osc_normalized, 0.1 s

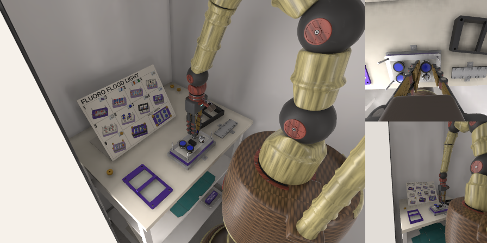R 391 -187 89, -1 0 -100, -33 -94 0, 33. Base. Camera 166 514 775, 29 -70 -66, -93 -38 0

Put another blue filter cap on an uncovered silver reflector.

[0.000, 0.000, -0.007, 0.000, 0.000, 0.000, 0.64, 0.000, 0.000, 0.000]
